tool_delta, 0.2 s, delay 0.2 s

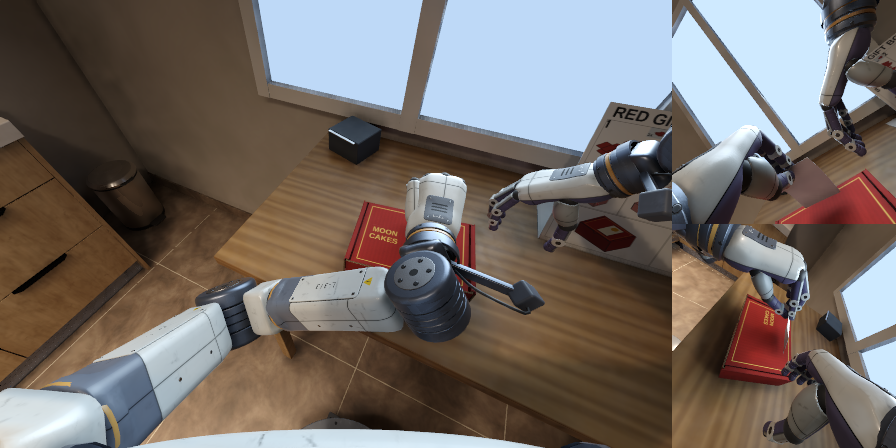R 313 366 288, 9 99 -8, -75 12 65, 69, tips 15 5 125, 21 89 125, 4 89 125, -13 89 122, -27 90 109. L 170 335 326, 20 72 67, -21 70 -69, 0, tips 16 -40 124, 22 -50 126, 4 -52 125, -12 -46 121, -27 -49 109. Base. Head 0 50. Camera 528, 0 77 64, 100 0 0

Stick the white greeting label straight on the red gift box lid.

R500500500500500500499t500500500i500500500m500500500r500500500l500502500 L500505509500500500500t502486495i498509496m500506497r500499500 B500500500
